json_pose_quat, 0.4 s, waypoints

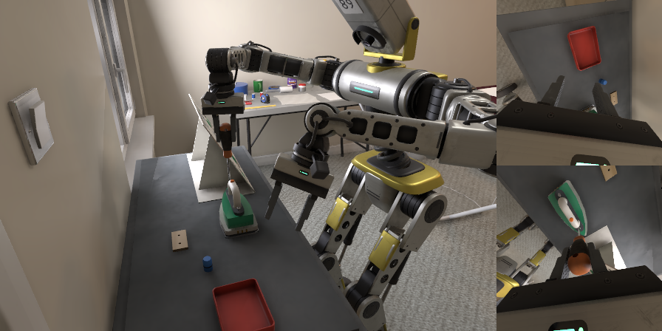R 497 -107 250, -1 0 -100, 88 -47 -1, 33. L 507 240 191, 41 2 -91, 74 -59 32, 54. Base. Camera 783 717 574, -35 -83 -43, -91 41 -4
{"right": {"position": [0.497, -0.107, 0.250], "rotation": [0.002, -0.857, -0.515, 0.002], "gripper": 0.033}, "left": {"position": [0.507, 0.240, 0.191], "rotation": [0.088, 0.872, 0.443, 0.190], "gripper": 0.054}, "base": [0.000, 0.000, 0.000]}

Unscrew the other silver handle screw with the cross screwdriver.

{"right": {"position": [0.499, -0.109, 0.250], "rotation": [-0.001, -0.995, -0.103, 0.003], "gripper": 0.000}}
